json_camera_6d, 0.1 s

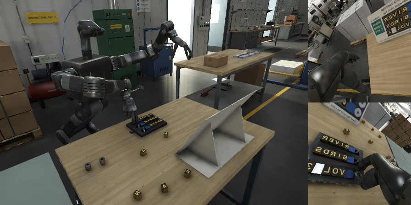R -126 108 1125, 4 91 42, 34 38 -86, 16, tips 14 30 124, 24 60 125, 7 62 126, -10 43 56, -22 42 50. L 181 -308 1246, 4 90 42, -88 -17 45, 96, tips 15 12 123, 21 -106 124, 4 -106 125, -13 -107 122, -28 -104 102. Base. Camera 612, -4 -91 -42
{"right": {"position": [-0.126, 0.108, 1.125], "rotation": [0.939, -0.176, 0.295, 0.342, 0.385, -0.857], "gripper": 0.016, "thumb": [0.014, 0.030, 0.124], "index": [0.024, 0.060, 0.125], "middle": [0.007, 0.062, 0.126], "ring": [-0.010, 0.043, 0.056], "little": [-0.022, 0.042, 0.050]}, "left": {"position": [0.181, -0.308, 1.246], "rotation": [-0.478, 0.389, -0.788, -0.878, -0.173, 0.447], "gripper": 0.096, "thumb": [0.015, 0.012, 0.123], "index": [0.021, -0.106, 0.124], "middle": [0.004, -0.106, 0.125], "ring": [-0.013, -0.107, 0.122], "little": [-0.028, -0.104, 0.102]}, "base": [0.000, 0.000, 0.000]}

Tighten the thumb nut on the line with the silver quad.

{"right": {"position": [-0.126, 0.108, 1.124], "rotation": [0.942, -0.172, 0.287, 0.333, 0.388, -0.859], "gripper": 0.001, "thumb": [0.025, 0.058, 0.113], "index": [0.022, 0.049, 0.120], "middle": [0.006, 0.048, 0.119], "ring": [-0.010, 0.043, 0.056], "little": [-0.022, 0.042, 0.050]}, "left": {"position": [0.181, -0.308, 1.246], "rotation": [-0.477, 0.390, -0.787, -0.878, -0.173, 0.447], "gripper": 0.096, "thumb": [0.015, 0.012, 0.123], "index": [0.021, -0.106, 0.124], "middle": [0.004, -0.106, 0.125], "ring": [-0.013, -0.107, 0.122], "little": [-0.028, -0.104, 0.102]}, "base": [0.000, 0.000, 0.000]}
